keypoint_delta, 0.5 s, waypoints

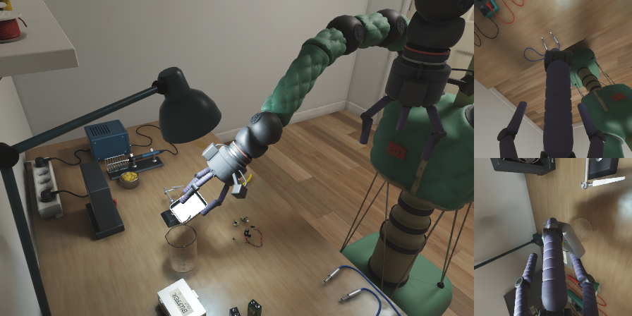R -93 522 603, -69 66 -28, 32 64 70, 70. L 291 298 509, 0 100 0, -51 0 86, 102. Camera 686, 1 55 83, 100 -3 0

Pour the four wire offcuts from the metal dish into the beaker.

R493496493519523502494490502 L500500500500500500500500500
